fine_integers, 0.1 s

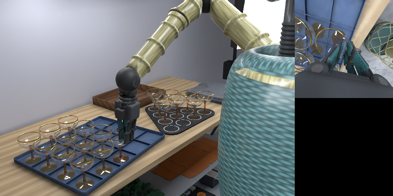R 564 98 110, 11 1 -99, -98 -15 -11, 12. Camera -215 770 631, 66 -67 -34, -72 -69 -3
56408,9789,11045,-23239,19945,-1139,1161

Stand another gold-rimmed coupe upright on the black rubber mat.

56425,9768,11927,-23242,19939,-1109,0
